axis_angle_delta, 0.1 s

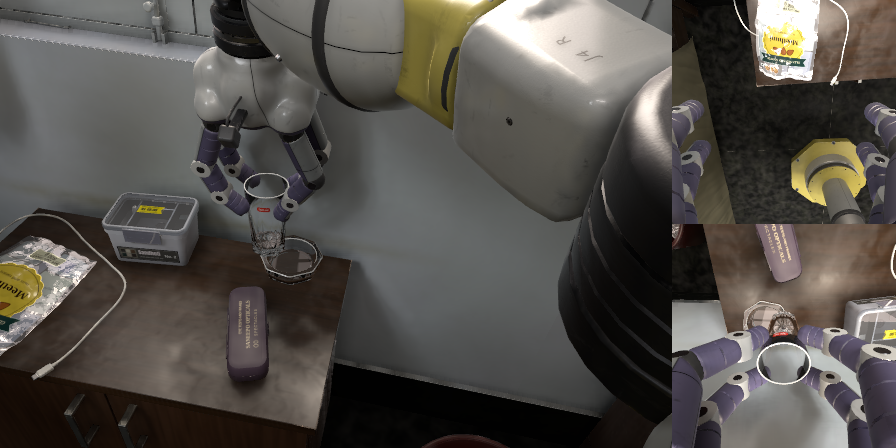R 996 -222 161, 17 -2 -99, 12 99 0, 36, tips 30 -31 233, 29 30 234, -29 31 234, -29 -32 234. L 769 194 278, 0 0 -100, -21 -98 0, 202, tips 29 117 235, 29 -117 235, -29 -117 235, -29 117 235. Camera 409 -320 575, 78 -1 -62, 4 -100 7

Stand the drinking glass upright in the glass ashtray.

right position: 0.7 -3.0 -0.7; rotation: -0.79 -0.38 -0.48 0.4; gripper: 2.1; thumb: 0.0 0.6 -0.2; index: 0.0 -0.9 -0.3; middle: 0.0 -1.0 -0.3; ring: 0.0 1.0 -0.3
left position: 0.0 0.0 0.0; rotation: 0.61 0.78 -0.11 0.1
